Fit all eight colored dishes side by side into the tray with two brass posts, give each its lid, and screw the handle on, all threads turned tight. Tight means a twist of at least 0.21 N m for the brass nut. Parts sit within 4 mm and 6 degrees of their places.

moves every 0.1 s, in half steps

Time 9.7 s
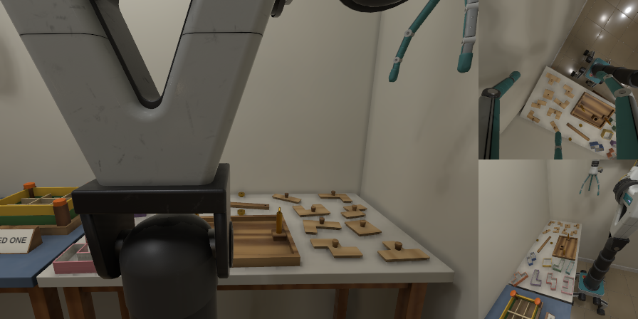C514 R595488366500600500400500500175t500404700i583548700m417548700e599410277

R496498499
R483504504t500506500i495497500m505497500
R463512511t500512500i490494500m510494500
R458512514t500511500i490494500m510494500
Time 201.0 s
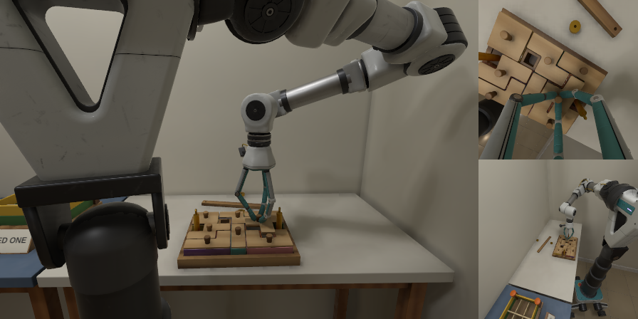C514 R510578398500600502600500502008t500490699i508505699m489506699e590473376

hold
hold
hold
hold
R498502499501498498500
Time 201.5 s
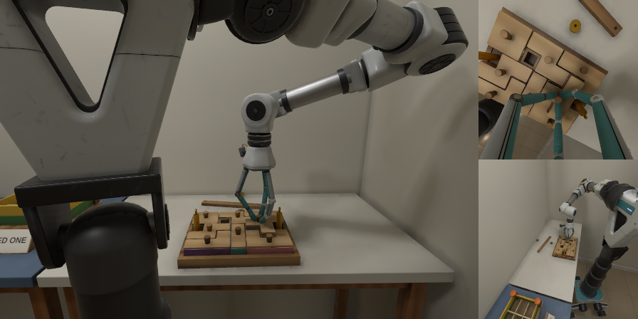C514 R511578398500600502600500502008t500490699i508505699m489506699e590473376

R497506498504498497500
R497510498
R497510498
R498510499
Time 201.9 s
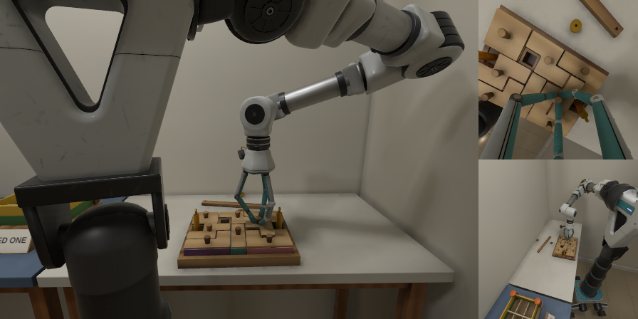C514 R510580398501600504600499502008t500490699i508505699m489506699e590474377

R499512497
R497512496
R497508496
R497504496
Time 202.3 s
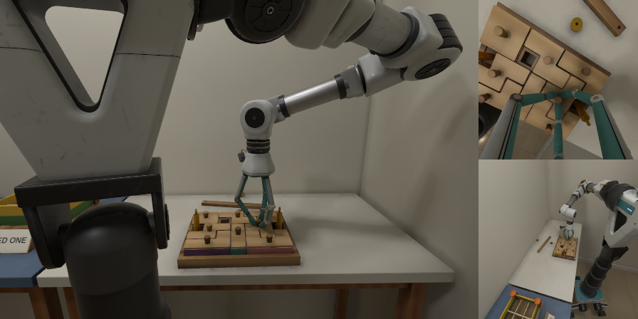C514 R510582398501600504600499502008t500490699i508505699m489506699e589475377

R499498497
hold
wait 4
R497496498t500509497i486492494m514493495
R497494498t500502499i497498499m503498499
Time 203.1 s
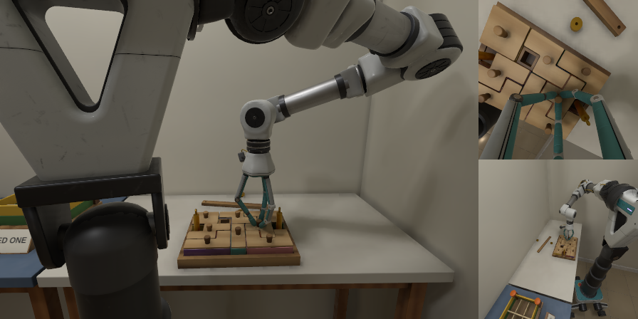C514 R511582398501600504600499502009t500490699i509505699m489506699e589475377

Rt500499500i501500500m499500500
Rt500499500i501501500m499501500
Rt500499500i501501500m499501500
Rt500498500i502501500m498501500
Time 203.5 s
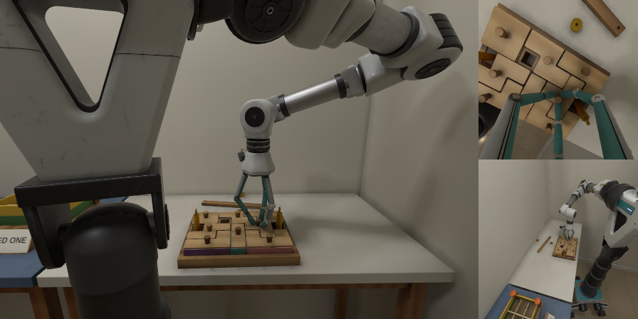C514 R510581398501600504600499502014t500488699i511506700m487508699e589475377

Rt500493500i507504500m494503500
R499496497t500487500i511506500m489506500
R499492497t500484500i514508500m486508500
R497484496t500488500i511506500
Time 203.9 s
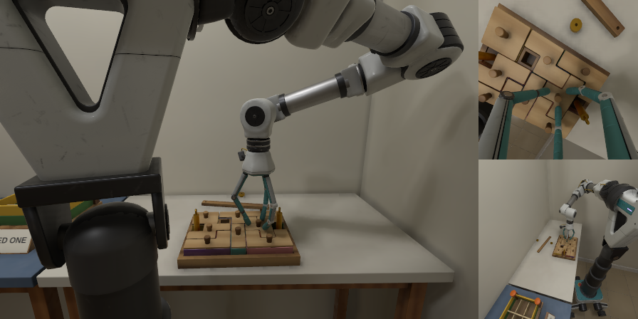C514 R511581398501600504600499502045t500471699i524514700m474515699e589475377

R497468498m496502500
R494452506500494500500
R485446547498468499500
R473452588498440499500
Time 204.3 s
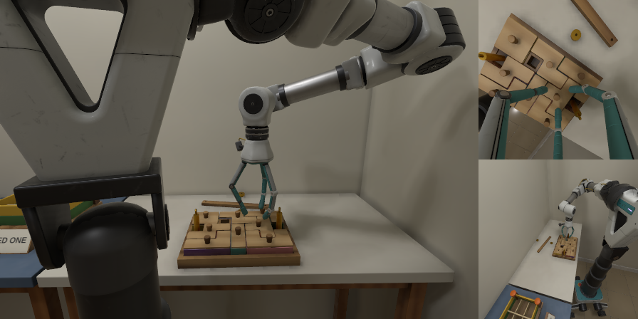C514 R510574401501600504600499508052t500468699i528516700m472516699e590473377

R462466623497418498500
R457480637497408498500
R456498638497404498500
R457514637498406499500
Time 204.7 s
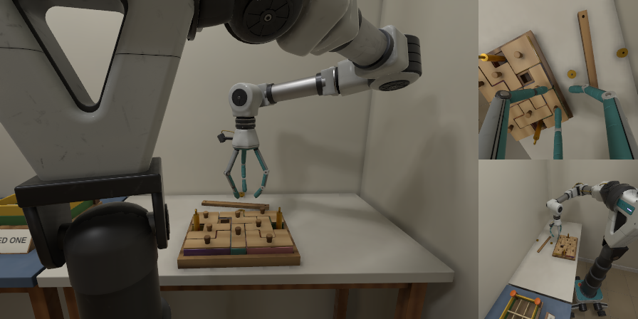C514 R502571428500600501576499564052t500468699i528516700m472516699e582480389

R459528633500408500500e437536570
R460536629500410500500
R464544617500418500500
R470548598500430500500
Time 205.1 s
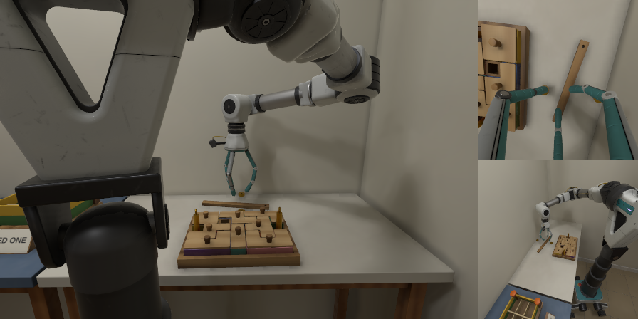C514 R496577448500600499538501592052t500468699i528516700m472516699e569488402

R481546563503454499500
R490538529503476499500
R497524505
hold
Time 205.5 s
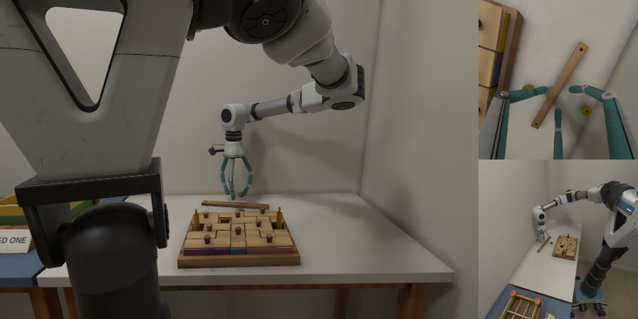C514 R493585457500600499518500598052t500468699i528516700m472516699e563492406

R497502496502500501500
hold
hold
hold
R499518497t500502500i497498499m502499500
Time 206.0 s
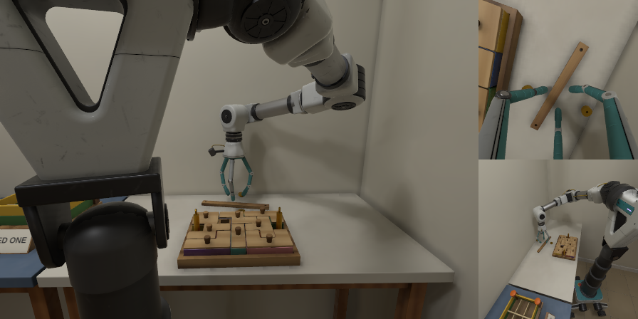C514 R493585457500600500518500598052t500468699i528516700m472516699e563492406

R499538497t500504500i495497499m504498500
R500546496t500504500i495498500m504498500
R499538497t500504500i496498500m504498500
R499520497t500504500i496498500m504498500
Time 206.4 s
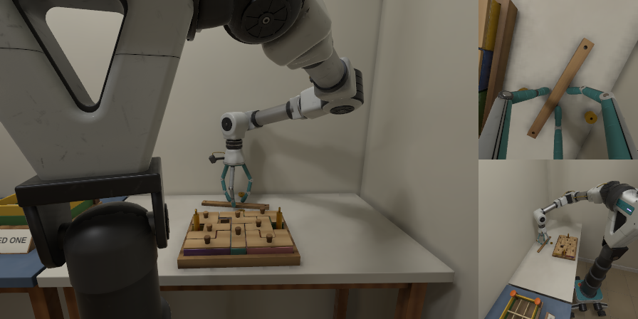C514 R494592457500600500518500598041t500473699i523513699m476514699e562494406

Rt500504500i496498500m504498500
Rt500504500i496498500m504498500
Rt500504500i496498500m504498500
Rt500499500i496497500m504497500
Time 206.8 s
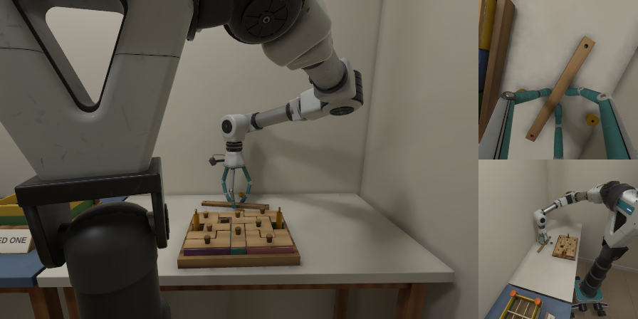C514 R493593457500600500518500598032t500477699i518512699m481512699e562495406

Rt500499500i501500500m504497500
Rm504497500
Rm504497500
Rm504496500
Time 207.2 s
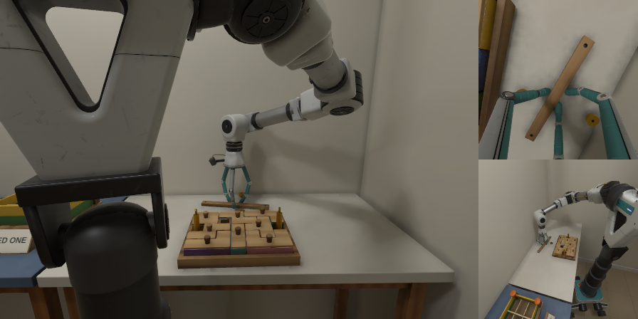C514 R494593457500600500518500598031t500475700i519512699m485510700e562495406

Rm505496500
Rm505496499
Rt500501500m506496499
Rt500504499i496497499m504496498
